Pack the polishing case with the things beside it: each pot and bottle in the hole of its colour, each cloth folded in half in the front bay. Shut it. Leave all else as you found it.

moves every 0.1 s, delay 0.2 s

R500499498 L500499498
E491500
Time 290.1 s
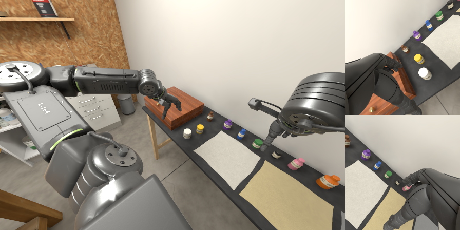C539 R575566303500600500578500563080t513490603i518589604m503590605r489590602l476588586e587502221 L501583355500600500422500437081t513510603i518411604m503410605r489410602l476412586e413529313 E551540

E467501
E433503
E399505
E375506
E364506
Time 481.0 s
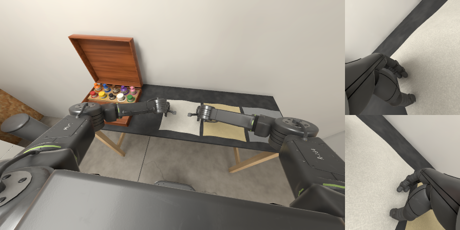C555 R544653356500600500516500599038t512513605i520558606m506570605r492534555l482533550e593579287 L492653364500600500483500401039t512489605i519443605m505433605r492466555l482467550e426583306 E508555

Rt500505500 Lt500499500
Rt500506499
Rt501506500 L500502498t500490499i499506498m500504499
Ri500501500 Lt501481497i499510497m500509498r500500497l501500498
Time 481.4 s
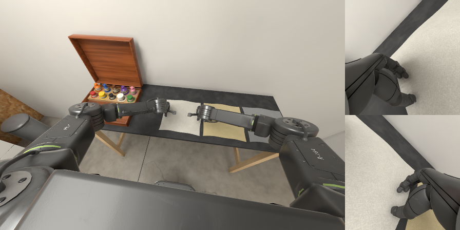C555 R544653355500600500516500599034t512517605i520557605m505571605r492534555l482533550e593579287 L492653364500600501483501401038t513490605i520444606m505434605r492466555l482467550e426583306 E508555

R501501500t501506499i500499500m500497500 Lt502476494i498514495m500512497
Rt501515496i499493499m500492499r500500498l501500498 L500502500t502478495i499510497m500510498l501500498
R501502500t502523493i499489497m500489498 L500501500t501487496i499508498m500508498r500500498l501500498
R500500499t502521493i499490497m499489498r500500497 Lt498511504i502493503m500497502r500500503l500500502
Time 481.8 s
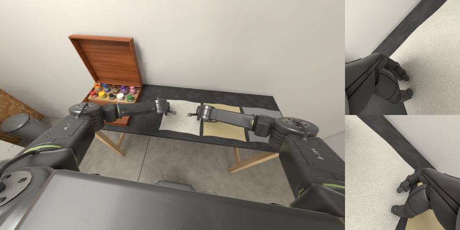C555 R544653355500600500516500599032t512519605i520557605m505571605r492534555l482533550e593579287 L492654364500600500483500401013t513474602i519454603m505442603r492466553l482467549e426583306 E508555

Ri499493498m499490498l501500498 Lt499507504i501497503m500500503
Rt501506498i500495499m500493499r500500498 L500499498t499504503
Rt501505499i500494499m500495500r500500498l500500498 Lt500500502i501500502m500502502
R500499500t501506498i499493498m500497500r500500498l500500498 Lt500497501i501503501m500504501
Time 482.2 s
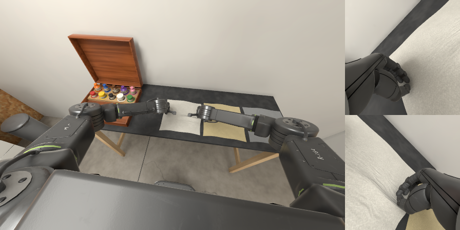C555 R544653355500600500516500599001t514540599i519547603m505559603r492534553l483533548e593579286 L492654364500600500483500401007t513470603i519456604m505447604r492466555l482467549e426583306 E508555

Rt501508497i499492498m500496499r500500498l500500498 Lt500496500i500504500m500505500
Rr500500498l500500498 Lt500494500i500506499m500506500
Rt499490505i501502502m500502503r500500505l500500505 Lt500495500m500501500
Rt500493505i500498501m500501503 Lt500495500m500500499
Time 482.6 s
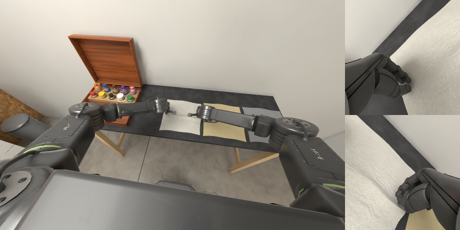C555 R544653355500600500516500599000t513541600i519546604m505554603r492534550l482533545e593579286 L492653364500600500483500401004t513469605i520457606m505448606r492466556l482467550e426583306 E508555

Ri500497501m500499502 Lt500494499
Rt500501501i500495500m500496500 Lt500493499
Rt500504500i500494499m500496500 Lt501493498i498502499m500503499
R499498500t500504500m500496500 L500500500t502486494i497506497m500507497r500500498l500500498
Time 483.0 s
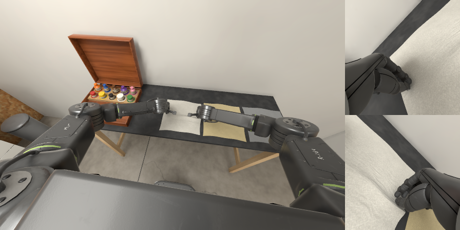C555 R544653355500600500516500599002t513534604i520544606m505554605r492534555l482533550e593579287 L492653364500600500483500401000t512465605i521460605m505449605r492466556l482467550e426583306 E508555

R499495499t500505500m500496501 L500497499t503478490i496510496m499510496
R498491499t500505499i499497499m500496500 L501493499t504479489i496511495r500500497l501500498
R498488498t501505499m500495500 L502488498t504482491l501500498
R498486498t501504499m500494500 L502486497m500508497r500500498
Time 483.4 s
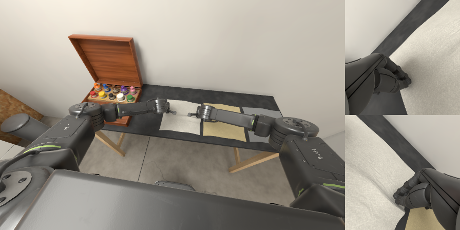C555 R544653355500600500516500599000t512536605i521541605m505549605r492534555l482533550e593578287 L492653364500600500483500401000t511459603i520461605m505453603r492466554l482467549e426583306 E508555

R498487498 L502487497r500500498l500500498
R498490499t501500499i499501500m500500499 L501491498i497506497r500500498l500500498
Rm500500499 L501494499i497505497m500508496r500500498
Rt501501499 Lr500500498l500500498
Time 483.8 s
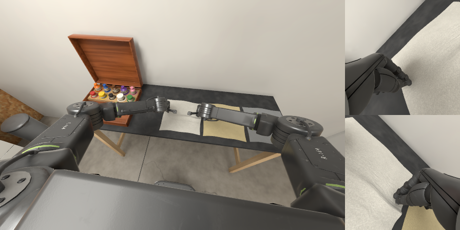C555 R543649355500600500516500599000t512537605i521541605m505544606r492534555l482533550e594577287 L493650363500600500483500401000t512457602i520463604m505453604r492466551l483467547e425582306 E508555

Rt501504499i499500500m500498499 Lt502490496i498504499m500505498r500500498
Rt501506499r500500499l500500499 Lt502500500i500500501m500501500r500499498l500499498
Rr500500498l500500498 Lt502503501i501499501m499499501l500499499
R500499499t502504499 Lt502502500r500498500l500499500
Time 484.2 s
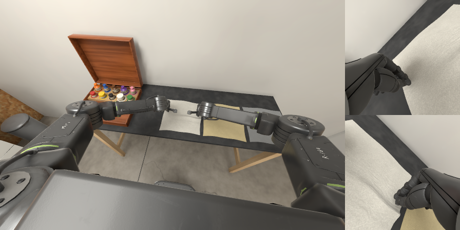C555 R543648355500600500517500599000t511535605i519540605m505544605r492534555l482533550e594576287 L493648363500600500483500401000t512457602i519461604m505452604r492466549l482467544e425581306 E508555

Ri500499500 Li501500500r500499501l500500501
Lr500500502l500500502
Lt501501500i501498501
Lt501510502i503490503m500496501r500502503
Lt500524504i503473504m501488503r500503518l502504509
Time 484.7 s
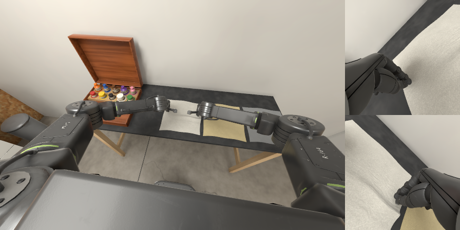C555 R543648355500600500516500599000t512536605i520542606m505544605r492534553l482533548e594576287 L493648363500600500483500401000t511459603i521461605m504451605r492465549l482466544e425581306 E508555

Lt500535503i499459501m500470502r498488542l502500529
Lt501537500i497466498m499468500r497455549l498477543
Lt501529497r497443532l490448532
Li497488496m499488498r500461510l493450512
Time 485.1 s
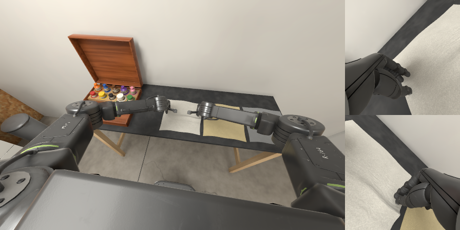C555 R543648355500600500516500599000t512536605i520542606m505544605r492534553l482533548e594576287 L493648363500600500483500401032t512480606i524435609m505437608r492469571l485470557e425581306 E508555

Lt500509497m499493498l498471497
Lr500493498l501490496
Lt500502500i499495499l501496498
Ri500499500 Lt500500501m500499500
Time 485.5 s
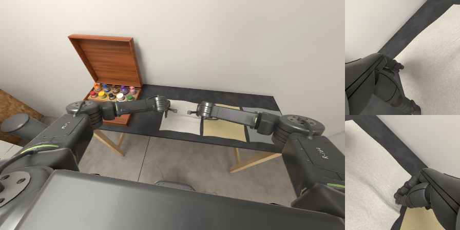C555 R543648355500600500516500599000t512536605i520542606m505544605r492534553l482533548e594576287 L493648363500600500483500401081t512508603i519415606m503413606r490416603l476418589e425581306 E508555

Rt501496501i501506502m500503501r500500502 Lr500498500l500498499
Rt500480502i502522503m500512502r500499515l501497506 Lt501500500
Rt499465501i499539501m501529503r498513539l501502526
Rt501462498i498539498m498538500r495542545l497525541 Ll500499499
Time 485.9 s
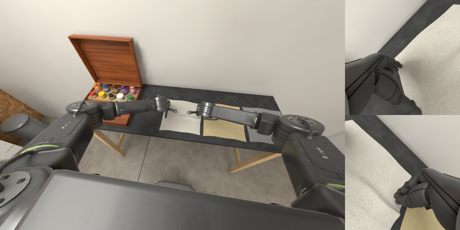C555 R543648355500600500516500599000t512536605i520543606m505545606r492534554l482533548e594576287 L493648363500600500483500401081t512510603i518411604m503410605r489410602l477414587e425581306 E508555

Rt501471496i497524497r497551531l491553531
Ri498513497r500539510l492550512 Lt499500500
Rm499508498r502519500l499530495 Ll500500501
Rr501509498
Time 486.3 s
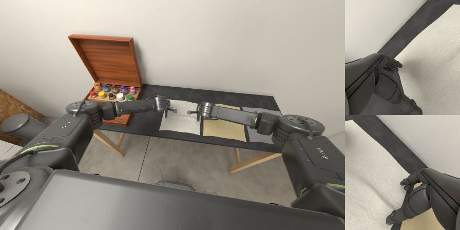C555 R543648355500600500516500599073t513497605i519583606m504582607r488568603l477556592e594576287 L493648363500600500483500401081t513511603i518411604m503410606r489410602l476413586e425581306 E508555

Rr500506499l501505498
Rt500499500l501502499 Ll500499500
R500500499 L500500498
R500502499l500501500 L500502498
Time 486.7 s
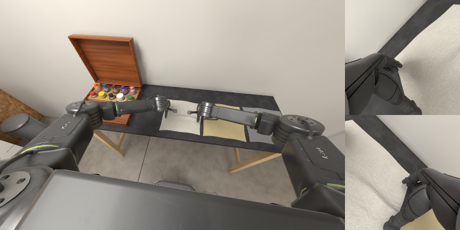C555 R543648355500600500516500599080t513490603i518587605m503590605r490589602l476586587e594576287 L493648363500600500483500401081t512511603i518411604m503410606r489410602l476413586e425581306 E508555

R499506498i500502499 L500505498
R499509498 L500508499
R500510498 L500509499
R500510498 L500508499
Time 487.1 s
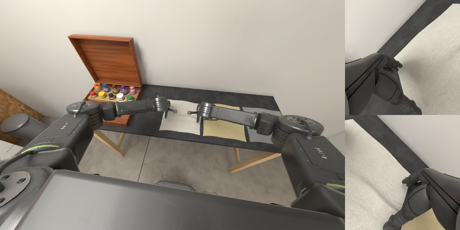C555 R543649355500600500516500599080t513489603i518586605m503590605r489590602l476588586e594576287 L493649363500600500483500401081t512511603i518411604m503410606r489410602l476413586e425581306 E508555

R500508498 L500506499
L500504499
R500502499
hold
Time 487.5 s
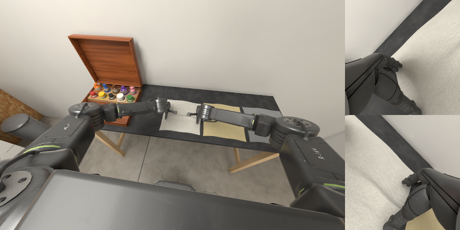C555 R543652355500600500516500599080t513489603i518585605m503590605r489590602l476588586e593578286 L493652363500600500483500401081t512511603i518411604m503410606r489410602l476413586e426583306 E508555

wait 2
R500500499 L500500499
R500501499 L500501499
R500503499 L500502499
R500503499 L500503499
R500504499 L500503499
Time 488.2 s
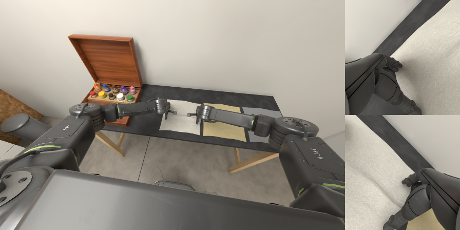C555 R543653355500600500516500599080t513489603i518585605m503590605r489590602l476588586e593579286 L493653363500600500483500401081t512511603i518411604m503410606r489410602l476413586e426583306 E508555

R500504499 L500503499
R500504499 L500503499
L500503499
Lm501501500
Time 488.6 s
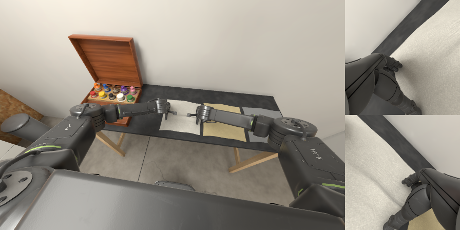C555 R543653355500600500517500599080t513489603i518585605m503590605r489590602l476588586e593579287 L493653363500600500483500401081t512511603i518411604m503410605r489410602l476413586e426584306 E508555

Ri500504498
R500502499i500505498m501499500
Ri500506498
Ri500506498m501499501 Lm501502501
Ri500505498 Lm502502501
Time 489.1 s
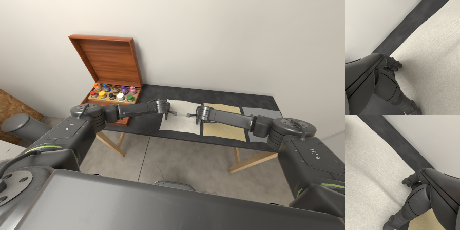C555 R543654355500600501517499599080t513489603i518586605m503590605r489590602l476588586e592579287 L493654364500600501484501401081t512511603i518411604m503409605r489410602l476413586e427584306 E508555

R500502499i500501500 Lt501499500
Ri500499500
hold
Ri500499500
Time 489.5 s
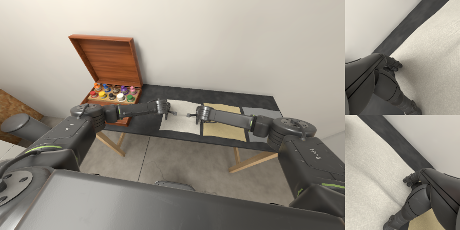C555 R543654355500600501517499599080t513489603i518590604m503590605r489590602l476588586e592579287 L493654364500600501484501401081t512511603i518411604m503410605r489410602l476413586e426584306 E508555

hold
Ri500499501m502499501 Lm502503501
Rt500505501i500490501m501494500r500494500l500497502 Lt500489502i500510502m501507501r500506500l500505502
Rt500511501i500484501m500488500r500489500l501492504 Lt500483501i500515501m500513500r500511500l500509504
Rt500513501m500487500r500489500l501492504 L500503499i500514501r500511500l500511504
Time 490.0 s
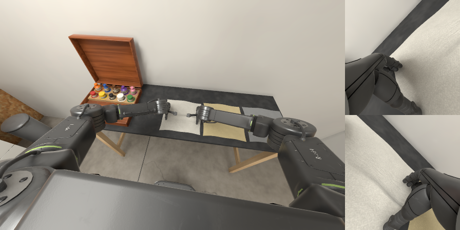C555 R543654355500600501517499599080t513489603i518589604m503590605r489590602l476588586e592579287 L493654364500600501484501401081t513510603i518411604m503410605r489410602l476413586e426584306 E508555

Rt500514501i500495500m500486501r500489500l501491504 Lt500493501i500505500m500513501r500511500l500505502
R500503498t500507501i500496501m500499501r500496500l500496502 Lt500499500i500505500m500508501r500505500l500501500
Rt500507500i500497500r500496500l500496501 L500502499t500493500i500504500m500503500r500504500
Rt500504500i500498500m500498500r500497500l500497501 Lt500488500i500505500m500504500r500502500
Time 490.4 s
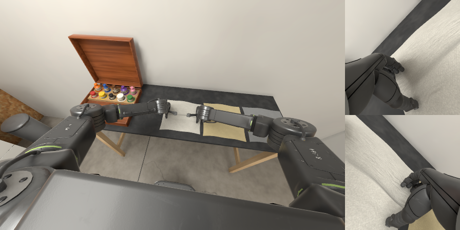C555 R543654355500600501517499599068t513499604i518575605m503584604r490577602l477579590e592579287 L493654364500600501483501401066t513499604i518423605m503418605r489423602l477427592e426584306 E508555

R501503499t500508501i500496500m500496501 L500503499t501485500i500505500
Rt501513500i500493500m500494500 Lt501485500i500506500m500505501r500502500l499498499
R501502499t501514500 L499503500i500506500m500505500r500502500l499499499
Rr500499500 Lt501487499i500505500m500506500r500503500l499500499
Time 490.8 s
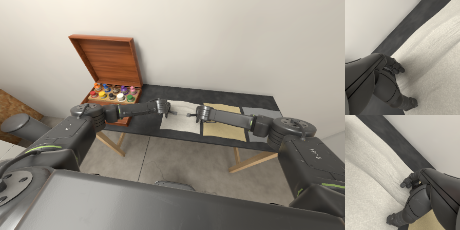C555 R543654356500600501517499599065t512501604i517574605m503584605r490573602l477573592e592579287 L494653364500600500483500401060t512495604i518427605m503419605r489427602l478428593e427584306 E508555

R500503499t501513500i500494500m500494501r500497500l500498499 L499503500t501488499i500504500m500507500r500503500l499500499
Rt500512500i500493500m500494501r500496500l500497499 L499502500t501490499r500504500l499500499
Rr500496500l499497499 Lt500494500m500505501r500504500l499501498
Rt500507499r500496500l499498499 L499503499t500498500i500503500m500505500r500504500l500501498
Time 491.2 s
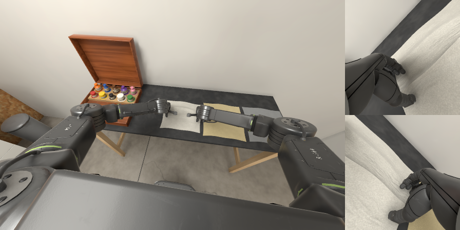C555 R543653355500600500516500599054t513508604i518570605m503579605r490571602l477572593e592579287 L494653364500600500483500401048t513488604i518431605m503422605r490430602l477431593e427584306 E508555

R501503499t500505499m501494500r500497500l499498499
Rt500504500r500497500l500498500 Lt500501500m500505500r500502500l500501499
Rt500502500m500494500l500498500 Lr500502500
R500502499t500501500r500498500 L499502499
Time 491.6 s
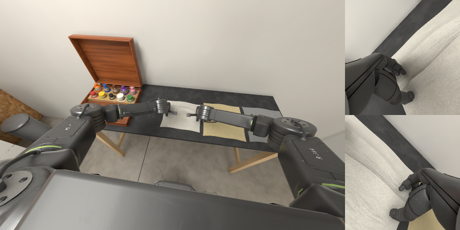C555 R543653355500600500516500599046t512513604i518563605m503579605r490567602l477568592e592579287 L494653364500600501483501401042t513484604i518433605m503424605r490434602l477433592e427584306 E508555

Rm500495500l500499500 Lt500501500
hold
R500503498t500501500i500501500r500499500l500499500 L499503498t500502500
hold
Rt501500500
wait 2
Rt500504500i500499500m500495500 Lt500497500i500502500m500505500
Rt501509499i500496499m500494500 L499502498t500493500i500504500m500506500
Rt501511499i500495499m500493500 Lt500491499i500505500
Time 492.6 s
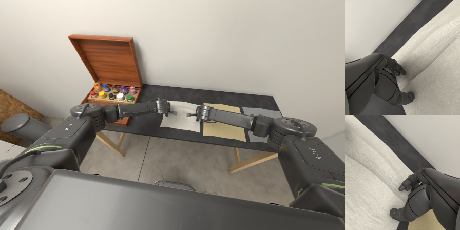C555 R543653355500600500516500599045t513512604i518563605m503576605r490563602l476565592e592579287 L494653364500600501483501401043t513485604i518434605m503425605r490436602l477434591e426584306 E508555

Rt501511499m500493500r500499500l500499500 L499503499t500491499i499506500m500507500r500501500l500501500
Rt501509499i500497500m500492500r500498500l500498500 Lt500492498i499505499m500507499r500502500l500502500
Rt500507499i500497500m500492500r500497500l500497500 Lt500495499i500506499m500507500r500503500l500503500
R500502498499500500500t500506499i500497500m500491500 Lt500496499i500506499m500506500r500503500l500503500
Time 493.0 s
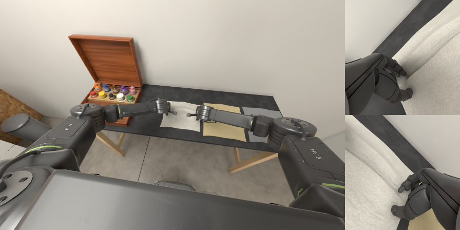C555 R543653355500600501516500599035t513519604i518558604m503575605r490563602l476565592e592579287 L494653364500600501483501401031t513477603i518437605m503428605r490437602l477435591e426584306 E508555

Rt500505499i500497500m500491500r500497500l500497500 Lm500505500r500503500l500503500
Rm500491500 Lt500497500i500504500
R500503498i500498500m500491500r500498500l501498500 Li500502500m500506500r500502500l500502500
Rt500502500i500498500m500491500r500498500l501498500 Li500502500r500502500l500502500
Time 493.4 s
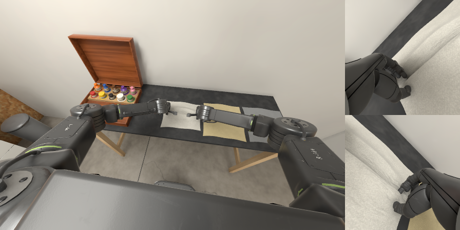C555 R543653355500600501516499599025t513526603i518555604m503572605r490559602l476561592e592579287 L494653364500600501483501401022t513472602i518443604m503431605r490440602l477439591e426584306 E508555

Rt500502500 Lt500498500i500502500m500507500r500502500l500502500
R500503497499500500500t500503500i500498500m500491500r500498500l500498500 Lr500502500l500502500
Rt500503499r500498500l500498500 Lt500498500i500502500m500508500
Ri500498499m500491499 Lr500502500l500502500
Rm500490499r500498500 Lt500498499m500509499
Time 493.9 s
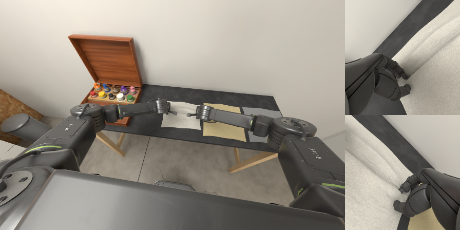C555 R543653355500600501516499599021t514528603i518553604m503571605r490557602l477559592e592579287 L494653364500600501483501401018t513469602i518446605m503431605r490443602l477441591e426584306 E508555

Ri500499500l500499500 Li500502499r500502500l500502500
R500502497
L499502497
R500503497t500501500i500499500
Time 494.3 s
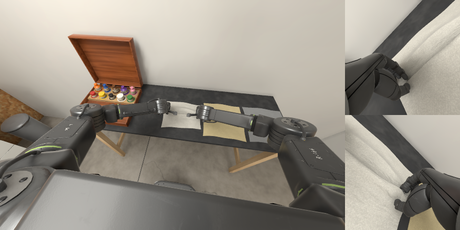C555 R543653355500600501516499599017t514530602i518551604m503569605r490555602l477557592e592579287 L494653364500600501483501401014t513467602i518448604m503433605r490445602l477443592e426584306 E508555

Rm501493500l500499500
Ri500499500r500499500 L499502498m500506500
Rt500501500i500499500m500493500l500499500
Rt500502500l500499500
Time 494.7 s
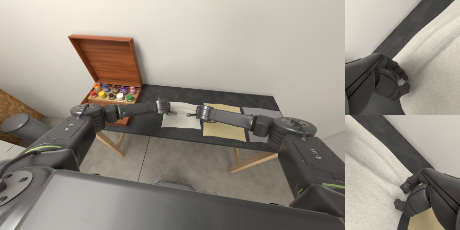C555 R543653355500600501516499599015t514531602i518550604m503567605r490554602l477556592e592579287 L493653363500600501483501401012t513467601i518449604m503436605r490446602l477444592e426584306 E508555

Ri500499500m500492500l500499500
Rm500492499r500499500
Ri500499500l500499500
Rt500501500m501492499r500499500l500499500
Ri500499500l500499500
Rr500499500 L499503497500500500500
Rt500502499i500498499m500492499l500499500 L499502497502500500500
L499502497505500499500
L499502497506500499500
